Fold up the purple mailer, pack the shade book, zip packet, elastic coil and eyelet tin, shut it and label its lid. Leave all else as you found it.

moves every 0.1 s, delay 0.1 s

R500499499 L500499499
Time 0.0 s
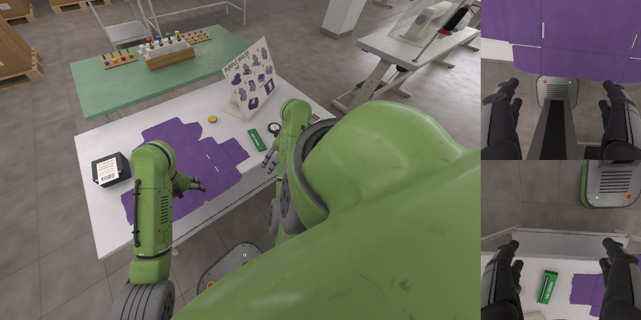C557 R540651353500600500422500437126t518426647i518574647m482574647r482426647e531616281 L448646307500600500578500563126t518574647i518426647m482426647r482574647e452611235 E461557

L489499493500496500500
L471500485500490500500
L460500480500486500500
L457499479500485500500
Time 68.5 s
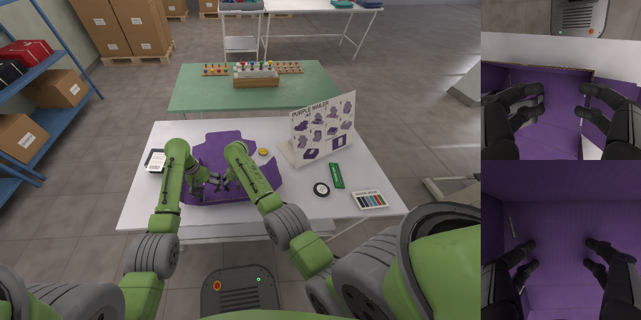C553 R495685354499600501401499487077t519454647i518546647m482546646r482454647e529616286 L466667337530595488405528484048t519532631i518468631m482468630r482529629e448615268 E493553

Lr500508505
L500506500500499498500r500508505
L499497506504499499500r500509505
R500518496 L497486515509500500500r500508504
Rr500503501 L496480527513500500500
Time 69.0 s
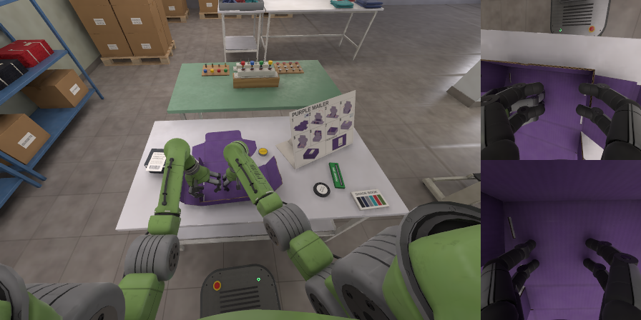C553 R495685354500600501401500487077t519454647i518547646m482546646r482454646e529616286 L466665339529595493405528485048t519532631i518468631m482468630r482535633e448615267 E493553

L495483536514500500500r500498498
L493492550514500501500r500495497
Rr500503502 L492501561513500502500r500495497
L491504567514500502500
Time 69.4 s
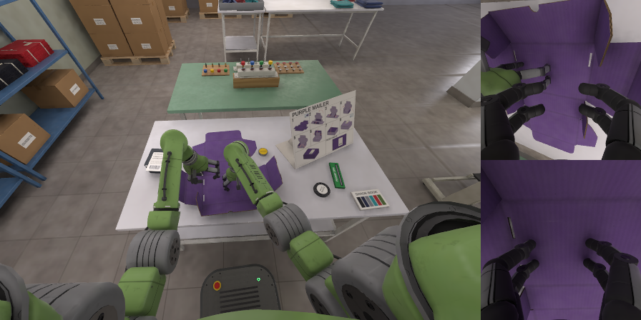C553 R495685354499600501401500487077t519454647i518546646m482546646r482454646e529616286 L464659353529595510405530490047t519532631i518468631m482468630r482535632e447615272 E493553

L491505567514499502500
R500518496 L491506566515499502500
L492509563515499502500
L493520549511499501500
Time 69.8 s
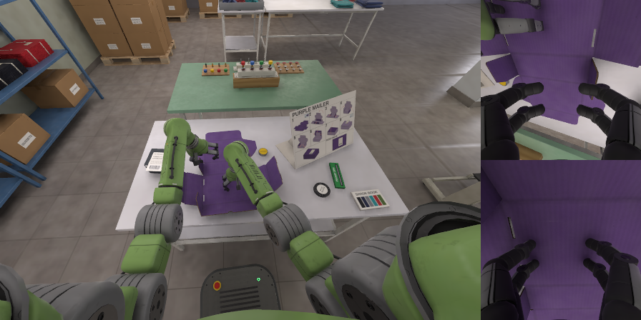C553 R495685354500600501401500487077t519454647i518546646m482546646r482454647e529616285 L460661382526592527404529496047t519532631i518468631m482468630r482532631e446614289 E493553

L495530532508500501500
L498531514
L500524501503499501500
L501510492
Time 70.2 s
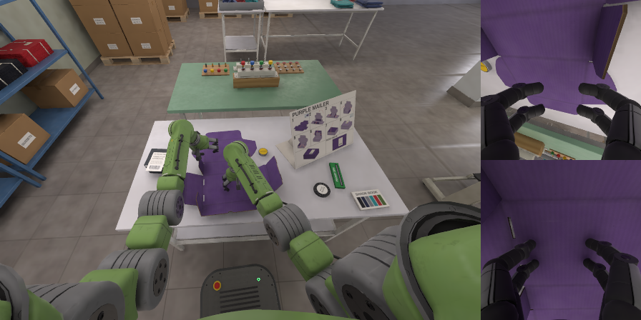C553 R495685354500600501401500487077t519454647i518546646m482546646r482454647e529616285 L458671396526589537404528499047t519532631i518468631m482468630r482532631e446613297 E493553

L502496487
Ri500509502 L502488485499500499500
L502488481498500499500
L502489478497500500500
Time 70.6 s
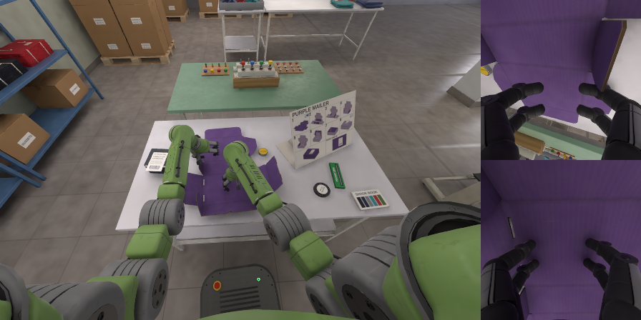C553 R495685354500600501401500487077t519454647i518546646m482546646r482454647e529616285 L459670392525589539404528499048t519532631i518468631m482468630r482532631e446617291 E493553

L504492474496500500500t500501500
Ri500510501 L504497473496499499500
L503501472496499499500t500501500
L503505472496499499500t500501500
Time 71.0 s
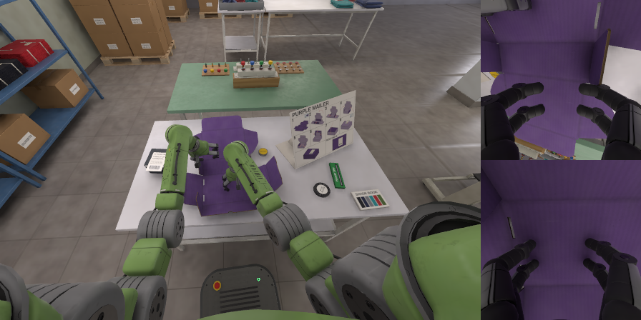C553 R495685354499600501401499487076t519454647i518546647m482546646r482454647e529616285 L460664382525590537404527499048t518532631i518468631m482468630r482532631e447619283 E493553

Rr500503501 L504508473496499498500
L503512475496499498500
L502514477496500498500
L502516480
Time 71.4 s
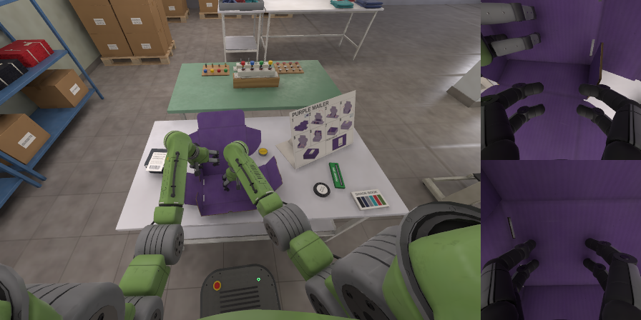C553 R495685354499600501401499487076t519454647i518546647m482546646r482454647e529616286 L462664371524591533404527497047t518532629i518468631m482468630r482532631e447621275 E493553

L502517483497500498500
L502514486
L502511490t500502502
L501509493
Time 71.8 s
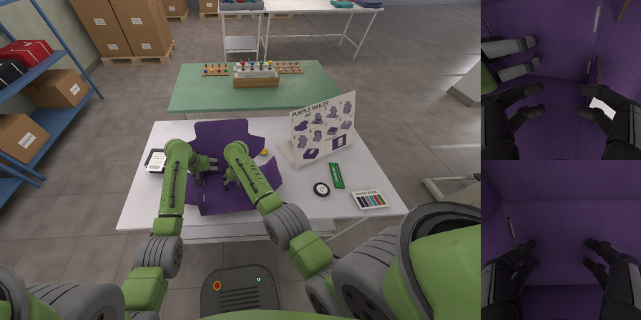C553 R495685354499600501401499487076t519454647i518546647m482546646r482454646e529616286 L463667362525592530404527496047t518532629i518468631m482468630r482532631e448624268 E493553

L501508495t500501502
L500506498t500501502
hold
hold
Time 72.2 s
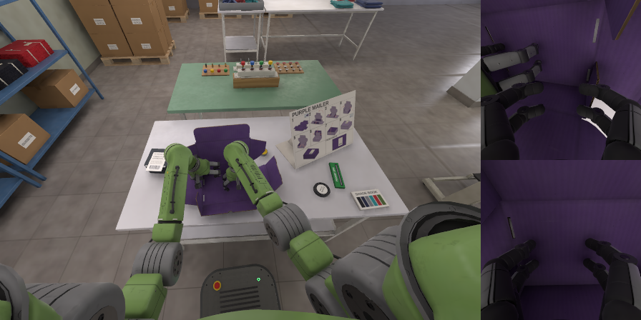C553 R495685354499600501401499487076t519454647i518546647m482546646r482454646e529616286 L463669359525592530404528496048t518532631i518468631m482468630r482532631e448625265 E493553

hold
R501504496t500505496i500497496m500494494r500507495 Lt500500501
R502491495t500510491i500490489m500489487r500512488
R501476497t500512486m500488485r500512485
R502466496501500501500t500507491i500493492m500496493r500503493
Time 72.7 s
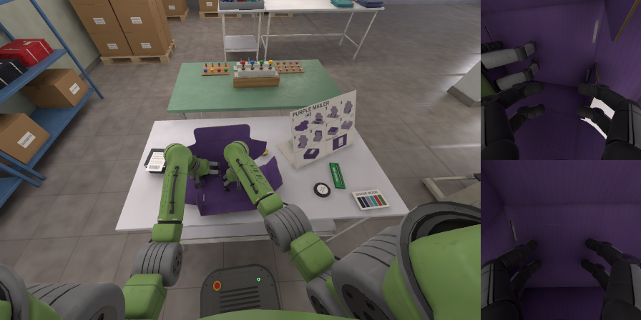C553 R495684352500600500401500487067t518459643i518542643m482539641r482462642e530615283 L463669358525592530404528496047t518531631i518468631m482468630r482532631e448624264 E493553

R505464490501500504500t500501497i500495494m500498496r500502495
R509464485502500508500i500496494m500499498
R512463480503499512500t500500499
R514466476504499515500t500503496i500501500m500500499
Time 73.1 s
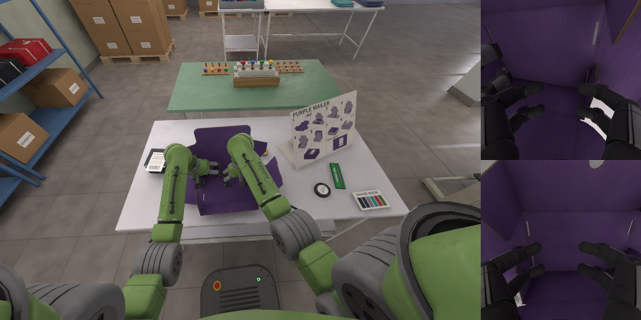C553 R497669349494600503401494487052t519465635i518533632m482532632r482468632e534612277 L463669358526592530404528496047t518531631i518468631m482468630r482532631e448624264 E493553

R514477473503499514500t500503500i500496499m500496499r500504498
R513490473502499510500t500501500i500500499m500501500r500500499
R511501474502499506500t500500499i500500499m500501500r500499500
R510508476502500504500
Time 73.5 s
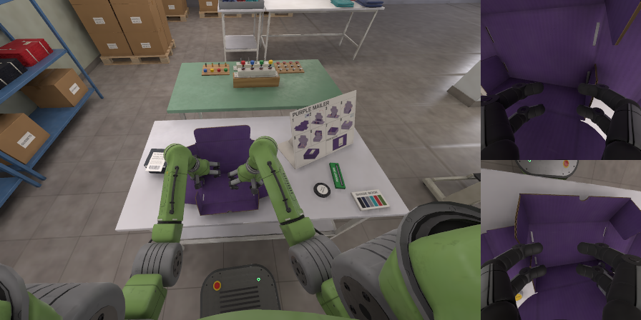C553 R502658338475596508404476485047t519467633i518530630m482530630r482470630e542612261 L463669358526592530404528496047t518531631i518468631m482468630r482532631e448625264 E493553

R509511477501500503500t500501498
R508511480501500502500
R505509493
R501506509500499501500
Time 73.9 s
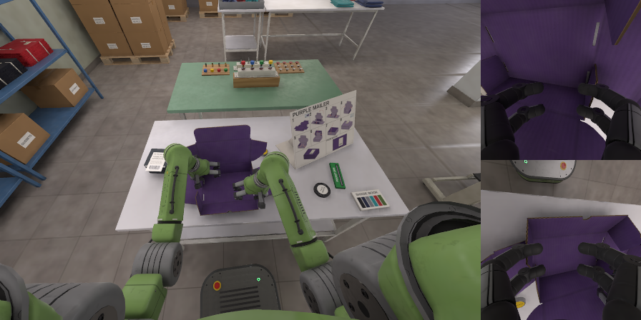C553 R506662329470595511405472484048t519468631i518532630m482532630r482468631e547614249 L463669359526592530404528496047t518531631i518468631m482468630r482532631e448625264 E493553

R498503519
R496501524499500500500 Lt501502501
R496501528496501499500
R496505531494500499500
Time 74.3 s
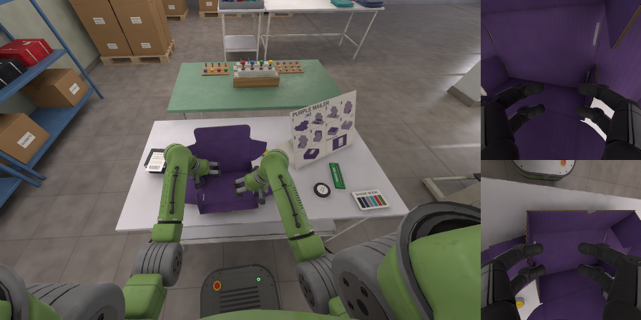C553 R505664336469595510406471483047t519469630i518532630m482532630r482468631e545615256 L463669359526592530404528496047t518531631i518468631m482468630r482532631e448625264 E493553

R496509532493500499500t500498501
R496513530493500500500
R497516526494500500500
R497517521496500500500t500497501
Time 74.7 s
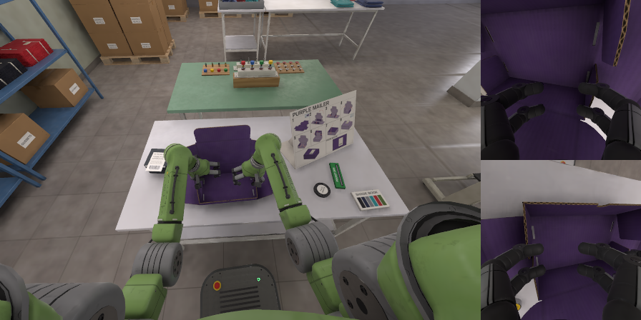C553 R504666349471596500405471487047t519469630i518532630m482532630r482468631e540612274 L463669359525592530404528496047t519532632i518468631m482468630r482532631e448625264 E493553

R498514511498500500500
R500510502t500497502 Lt499501501
hold
hold
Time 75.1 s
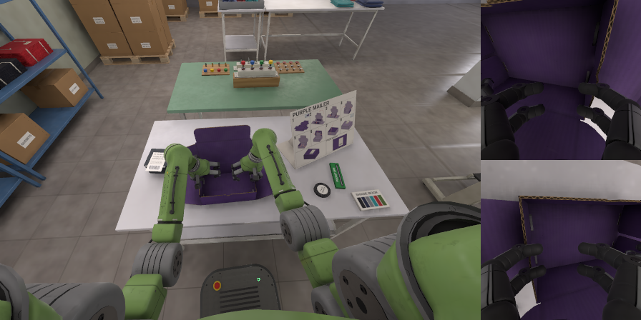C553 R503670355472596497405472488047t518469630i518532630m482532630r482469630e539612283 L463669358525592530404528496047t519532632i518468631m482468630r482532631e448625264 E493553

R500507498
Rr500498501
hold
R500509498
R500510498 L500501500t500499500i500502500m500502501r500497500
L498492498498500500500t500493500i500508500m500508501r500491500
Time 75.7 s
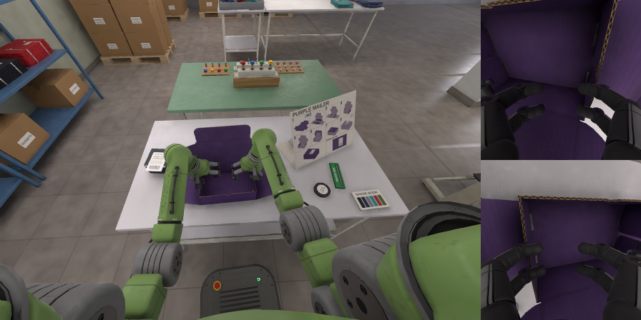C553 R503670356473596497405473488047t519469630i518532630m482532630r482469630e539612283 L463669359526592530404528496047t518532632i518468631m482468630r482532631e448625264 E493553

Rt499496503r500497502 L495484495495500501500t500499499i500503499m500503499r500497499
R500510497 L487491487488499504500t500491496i500514495m500514495r500486495
L480506479481499507500t500484492i500523488m500523488r500477488
Rr500496503 L481516480481499508500t500496500i500503501m500503501r500497501
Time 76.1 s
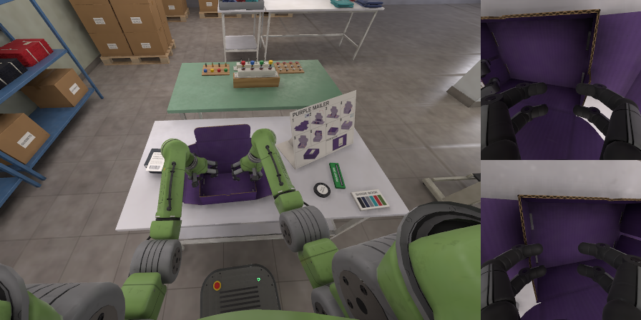C553 R503670356473596498404473488048t518468631i518532630m482532630r482469630e539612283 L459666354522596519403523492030t518525629i518478628m482478628r482522628e448620268 E493553

R501510497t500498502 L486522486486499508500t500501503
Rt500498501r500496503 L493527493492499507500t500505504
L498527498497500506500i500501502m500501502r500499502
Rt501498501r500495503 L500517499t500495500m500504501
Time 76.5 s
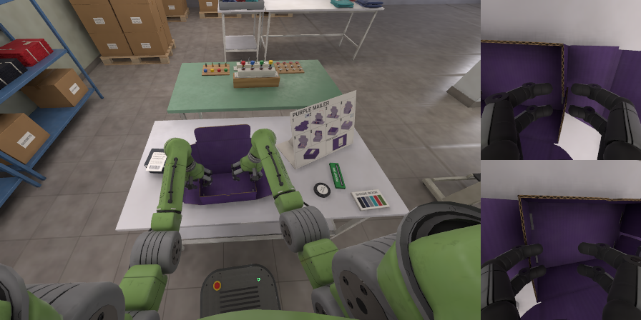C553 R503670356474596498404473488048t518468631i518532630m482532630r482469630e539612282 L454674348512599502402512487026t518521631i518479630m482480630r482521630e448620270 E493553

Lt500492500
Rt501499501 L501501500i500505500m500505500r500495500
Rr500495503 Li500505500m500505500r500495500
Rr500495503 Lt500498500m500505500r500495500
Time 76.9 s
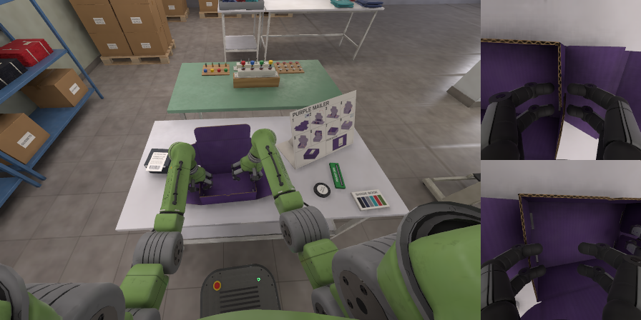C553 R503670356473596498404473488048t519468631i518532630m482532630r482469630e539612282 L454679348509600502401510487015t518515631i518484630m482484631r482516630e448621270 E493553

Lt500498500i500505500m500505500r500495500
Rt500500502 Lt500497500i500505500m500505500r500495500
Rr500495503 Lt500496500i500505500m500505500r500495500
Lt500496500i500505500m500505500r500495500
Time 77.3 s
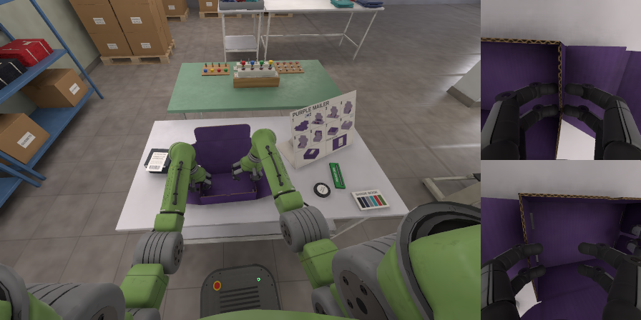C553 R503670356474596498404474488047t519469631i518532630m482532630r482468630e539612282 L454679348509600502401510488007t518512631i518489630m482490631r482511631e448621270 E493553

Lt500496500i500505500m500505500r500498500
Rr500495503 Lt500500499i500500499m500501499r500499499
Lt500494495i500510493m500511492r500488492
Lt500487489i500520484m500521483r500478483
